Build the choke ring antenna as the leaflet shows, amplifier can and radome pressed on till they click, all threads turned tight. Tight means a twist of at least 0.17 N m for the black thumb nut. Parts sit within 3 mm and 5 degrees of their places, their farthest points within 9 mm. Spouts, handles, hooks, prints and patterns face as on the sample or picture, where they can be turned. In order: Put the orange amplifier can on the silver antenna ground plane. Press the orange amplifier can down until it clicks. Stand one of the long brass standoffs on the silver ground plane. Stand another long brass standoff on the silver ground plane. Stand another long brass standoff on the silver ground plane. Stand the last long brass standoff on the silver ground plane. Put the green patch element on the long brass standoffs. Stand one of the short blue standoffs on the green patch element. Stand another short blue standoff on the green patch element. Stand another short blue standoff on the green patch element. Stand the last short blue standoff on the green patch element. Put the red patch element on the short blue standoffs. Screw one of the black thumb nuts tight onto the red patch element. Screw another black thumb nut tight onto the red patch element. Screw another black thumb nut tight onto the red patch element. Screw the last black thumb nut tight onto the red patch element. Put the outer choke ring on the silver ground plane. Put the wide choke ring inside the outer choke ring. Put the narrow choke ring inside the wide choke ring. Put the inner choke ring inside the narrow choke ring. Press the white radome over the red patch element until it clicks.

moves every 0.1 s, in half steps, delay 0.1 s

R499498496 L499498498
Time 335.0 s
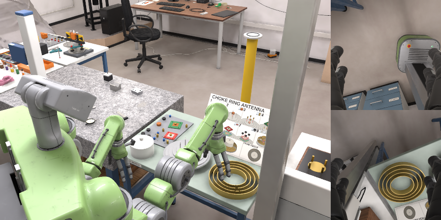C530 R541719514500600500446500584126t518426647i518574647m482574647r482426647e499674451 L438752549500600500554500416126t518574647i518426647m482426647r482574647e409714482

R499494496 L499494498
R499482496e502482500 L499480498e501484502
R499464496e502468500 L501464496e501468502
R499448496e501454502 L501448496e501456502
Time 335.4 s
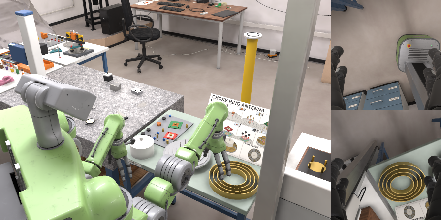C530 R541718514500600500446500584126t518426647i518574647m482574647r482426647e499672451 L438750549500600500554500416126t518574647i518426647m482426647r482574647e409713483

R497446495e501450502 L499446496e501454502
R497450495e501450502 L499450498e501454502
R499452498e501452502 L499452498e501454502
R500454498e501454502 L499454498e501456502
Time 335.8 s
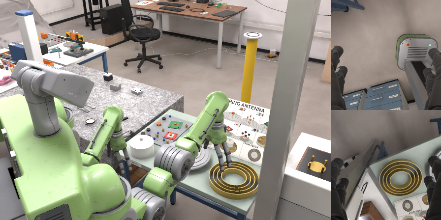C530 R541706514500600500446500584126t518426647i518574647m482574647r482426647e499662451 L438739549500600500554500416126t518574647i518426647m482426647r482574647e409704483

R501454496e502456500 L500454498e501456502
R499460496e502460500 L501460496e500456500
R499472496e500470500 L499472496e500468500
Re500486500 Le500486500
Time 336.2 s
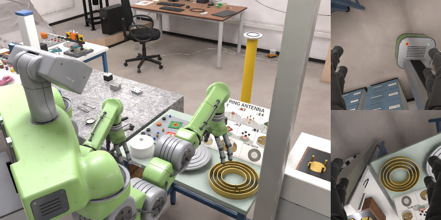C530 R541698514500600500446500584126t518426647i518574647m482574647r482426647e499653451 L439730549500600500554500416126t518574647i518426647m482426647r482574647e409694483

hold
L500498498
hold
hold
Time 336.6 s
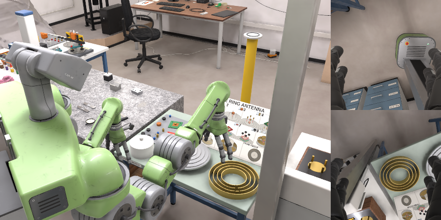C530 R541697514500600500446500584126t518426647i518574647m482574647r482426647e499652451 L438730549500600500554500416126t518574647i518426647m482426647r482574647e409693482

hold
hold
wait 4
B503501502
B508503504
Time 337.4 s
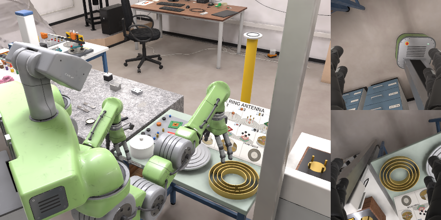C530 R541697514500600500446500584126t518426647i518574647m482574647r482426647e499652451 L439730549500600500554500416126t518574647i518426647m482426647r482574647e409692482

B514505508
B519506511
B524508514
B529510516
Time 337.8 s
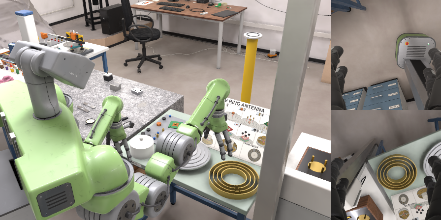C530 R542697520500600500444500583126t518426647i518574647m482574647r482426647e502652457 L439729553500600500556500417126t518574647i518426647m482426647r482574647e411693487

B534512519
R497498497 B539514522
B542515524
B545516526
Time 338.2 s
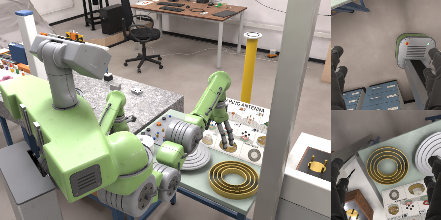C530 R546697538500600500440500580126t518426647i518574647m482574647r482426647e508652473 L441730566500600500560500420126t518574647i518426647m482426647r482574647e416693498

B549517528
B552519530
B554520531
B556521532
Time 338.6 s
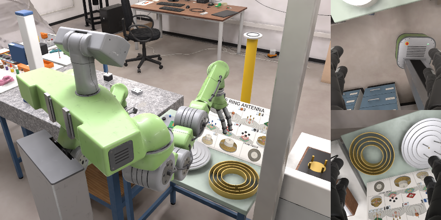C530 R548697565500600500434500575126t518426647i518574647m482574647r482426647e516652497 L442730584500600500566500425126t518574647i518426647m482426647r482574647e422692514

B558521533
B559521534
B558521534
B558521533
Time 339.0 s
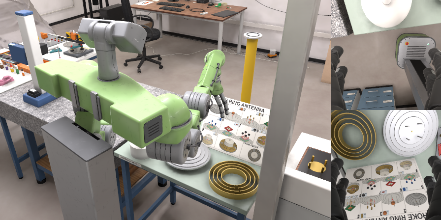C530 R549697597500600500427500569126t518426647i518574647m482574647r482426647e523652526 L441730607500600500573500431126t518574647i518426647m482426647r482574647e428692535

B558521533
B557521533
B555520532
B552519530
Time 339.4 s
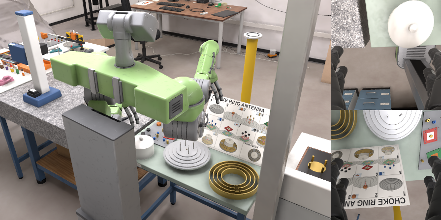C530 R546697629500600500421500561126t518426647i518574647m482574647r482426647e527652556 L438730628500600500579500439126t518574647i518426647m482426647r482574647e432692556

B550518528
B547517527
B543516525
B539514523
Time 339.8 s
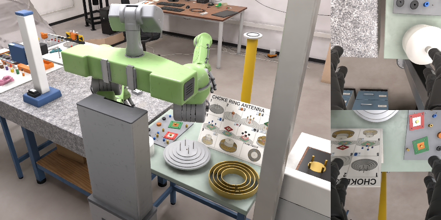C530 R542697655500600500417500555126t518426647i518574647m482574647r482426647e529652583 L434730646500600500583500445126t518574647i518426647m482426647r482574647e434692574

B536513520
B531510517
B526509515
B520507512
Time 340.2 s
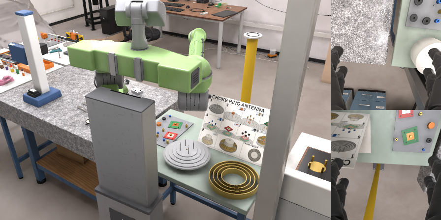C530 R537697676500600500413500550126t518426647i518574647m482574647r482426647e528652602 L430730660500600500587500450126t518574647i518426647m482426647r482574647e434692588

B515505509
B510503505
hold
hold
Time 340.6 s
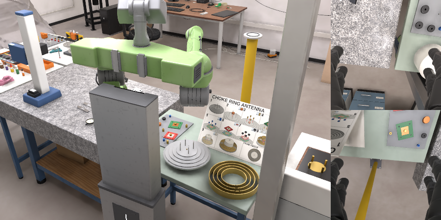C530 R534698687500600500412500547126t518426647i518574647m482574647r482426647e528652611 L427730667500600500588500453126t518574647i518426647m482426647r482574647e434692594

hold
hold
hold
hold
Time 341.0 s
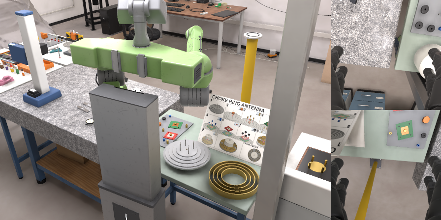C530 R534697686500600500412500547126t518426647i518574647m482574647r482426647e528652611 L427730667500600500588500453126t518574647i518426647m482426647r482574647e434692594

R515500487t500502500i500498500m500498500r500502500 L512506503500502500500t500498500i500502500m500502500r500498500
R533498473t500508500i500492500m500492500r500508500e516522483 L521512505500504500500t500492500i500508500m500508500r500492500e501502504
R557498452t500512500i500488500m500488500r500512500 L527516506500506500500t500488500i500512500m500512500r500488500
R574498437t500511500i500489500m500489500r500511500 L528516504502506500500t500489500i500511500m500511500r500489500
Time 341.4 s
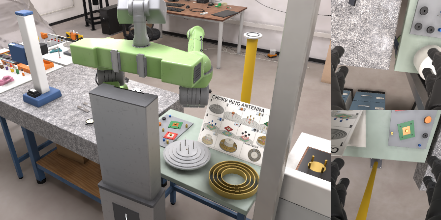C530 R537697684500600500412500547125t518429647i518571647m482571647r482429647e529654609 L429731668500600500588500452126t518571647i518429647m482429647r482571647e434693595

R587498428t500508499i500496499m500496499r500503499 L529516507502506500500t500492500i500511500m500511500r500489500
R593498425t500504500i500496500m500496500r500504500 L527518506500506500500t500494500i500511500m500511500r500489500
R595500426t500498501i500493501m500493501r500507501 L527518508500506500500t500495500i500511500m500511500r500489500
R593500427t500513502i500470500m500470500r500530500 L527518508500506500500t500495500i500511500m500511500r500489500
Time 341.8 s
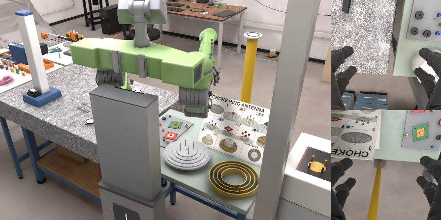C530 R553697671500600501412500547103t518441647i518561647m482561647r482439647e537658599 L435735670500600500585500448099t518558647i518444647m482444647r482556647e435695596

R593500427t500500499i500499500m500499500r500501500 L529518509502506500500t500493500i500511500m500511500r500489500
R591498427t500510500i500489500m500489500r500511500 L527518508500506498500t500492500i500511500m500511500r500489500
R589500428t500494499i500515499m500515499r500486499 L527518508500506498500t500491500i500512500m500512500r500488500
R579500434 L527518508500506500500t500491500i500512500m500512500r500488500
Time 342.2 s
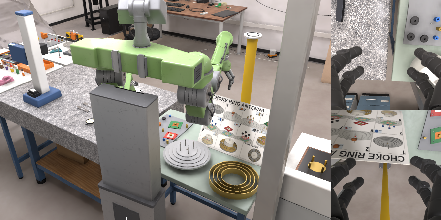C530 R572697657500600501412500547086t518446647i518548648m482548648r482452648e544659589 L440739672500600500583500444078t518550647i518457647m482457647r482543647e436697598

R559500450r500489499e525512481 L529518509502506500500t500491500i500512500m500512500r500488500e504504509
R538498468t500498499 L527518508502506500500t500492500i500512500m500512500r500488500
R518500484 L525518508500506500500t500489500i500513500m500513500r500487500
L524516510500506498500t500488500i500512500m500512500r500488500
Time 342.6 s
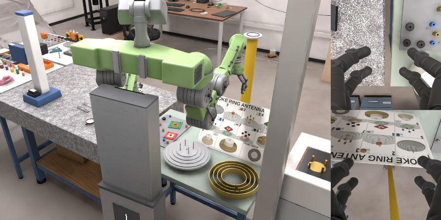C530 R585697647500600500412500547099t518442647i518557647m482557647r482443647e549660583 L446743674499600500581500441053t518539647i518470647m482470647r482530647e437698600

L526520510500506498500t500488500i500506500m500506500r500494500
L526518510502506500500t500487500i500504500m500504500r500496500
R499498498 L527518508502506500500t500495499i500508498m500508498r500492498
L525518506500506500500t500484494i500525489m500525489r500475489
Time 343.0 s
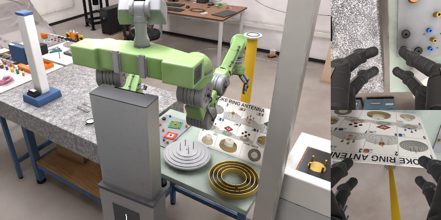C530 R586697647500600500412500547100t518442646i518558647m482558647r482442647e549660583 L451747676500600499578500438030t518527647i518480647m482480647r482520647e438700602

L527518508500506498500t500496500i500499500m500499500r500501500
L527518508500506498500t500489497i500510496m500510496r500490496
L526516510502506500500t500504503i500487505m500489504r500511504
L525518508502506500500
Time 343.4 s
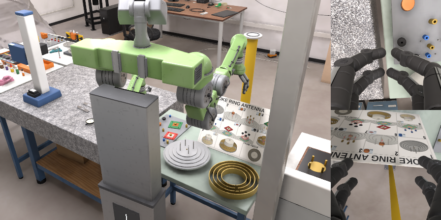C530 R586697646500600500412500547100t518442646i518558647m482558647r482442647e549660583 L457751679500600500576500434007t518515645i518492643m482491644r482509644e440701605

L527518508500506500500
L527518508500506498500
L527518508500506498500
L525518508500506500500i500499500
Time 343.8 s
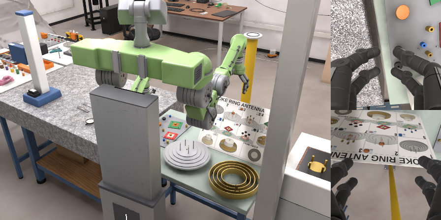C530 R586697647500600500412500547100t518442646i518558647m482558647r482442647e549660583 L462755681499600499573500431018t518518647i518483646m482483646r482517646e442702608

L526516510500506500500
L527518508502506500500
L527518508502506499500
L527518508500506498500
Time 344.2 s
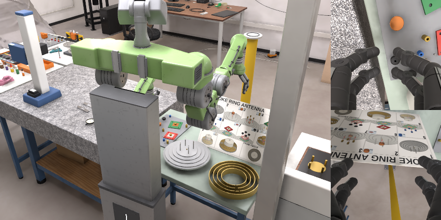C530 R586697647500600500412500547100t518442646i518558647m482558647r482442647e549660583 L468759683500600499570500428020t518518647i518482646m482483646r482517646e444703610

L527518508500506500500
L526516510502506500500
L525518508502506500500
L527518508500506498500
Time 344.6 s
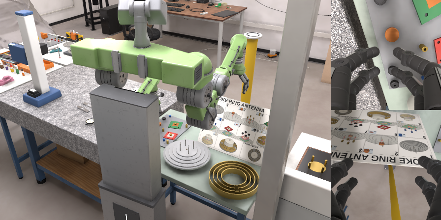C530 R586697647500600500412500547100t518442646i518558647m482558647r482442647e549660583 L473763685499600500567500425020t518518647i518482646m482483646r482517646e447704613

L525518508500506498500
L527516508
L525516508500504500500
L521514507500506500500
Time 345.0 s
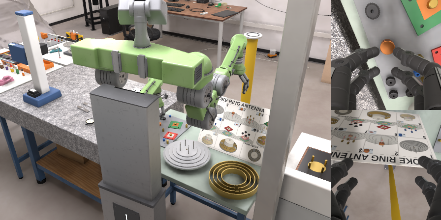C530 R586697647500600500412500547100t518442646i518558647m482558647r482442647e549660583 L480767688500600500563500423020t518518647i518482646m482483646r482517646e449704616

hold
L504502499
hold
hold
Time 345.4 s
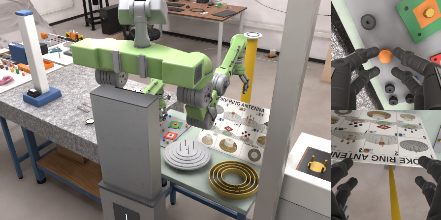C530 R586697647500600500412500547100t518442646i518558647m482558647r482442647e549660583 L483769689500600500561500421020t518518647i518482646m482483646r482517646e451704618

hold
hold
R499498496 L499498498
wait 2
Le500512500
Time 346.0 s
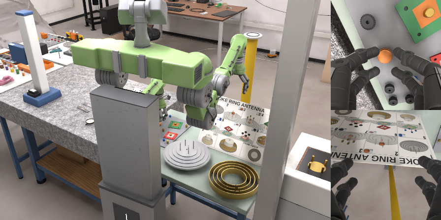C530 R586697646500600500412500547100t518442646i518558647m482558647r482442647e549660583 L483769689500600500561500421020t518518647i518482646m482483646r482517646e451704618

hold
L499498498
L495504495
L489514493
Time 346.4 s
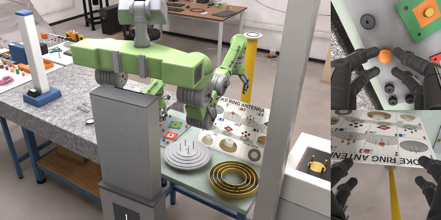C530 R586697646500600500412500547100t518442646i518558647m482558647r482442647e549660583 L482769689500600500561500421020t518518647i518482646m482483646r482517646e451705618

L487524493
L491530494
L495532497
L498530500
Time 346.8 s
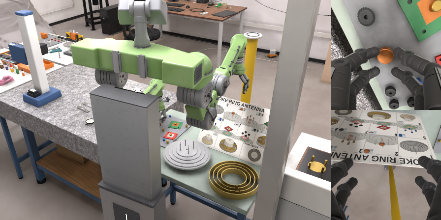C530 R586697646500600500412500547100t518442646i518558647m482558647r482442647e549660583 L481774688500600500561500421020t518518647i518482646m482483646r482517646e450707617

R499498498 L500522498
L500510498
L499506496
Lm500499500r500501500
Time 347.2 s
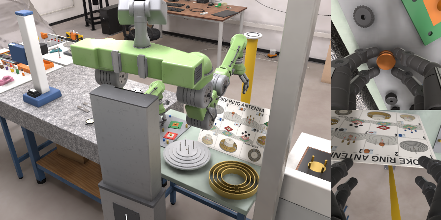C530 R585697646500600500412500547100t518442646i518558647m482558647r482442647e549660583 L481778688500600500561500421019t518518647i518482646m482483646r482517646e450708617

hold
Lt500495500i500504500m500504500r500496500
hold
L499504498i500504500
Lt500496500i500504500m500504500r500496500
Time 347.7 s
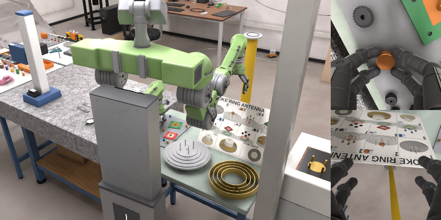C530 R586697646500600500412500547100t518442646i518558647m482558647r482442647e549660583 L481778688500600500561500421015t518515647i518484646m482484646r482515646e450708617

Lt500497499i500504499m500503499r500497499
Lt500493497i500510496m500509496r500491496
Lt500489495i500515493m500515493r500485493
Li500515494m500514494
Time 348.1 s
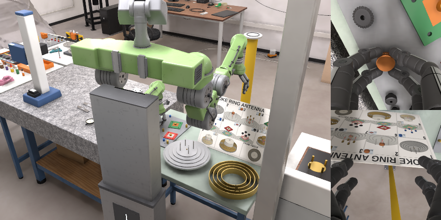C530 R586697646500600500412500547100t518442646i518558647m482558647r482442647e549660583 L481778688500600500561500421008t518512646i518488646m482488645r482511645e450708617

hold
Lm500509496
L499492498m500508497
L499476496
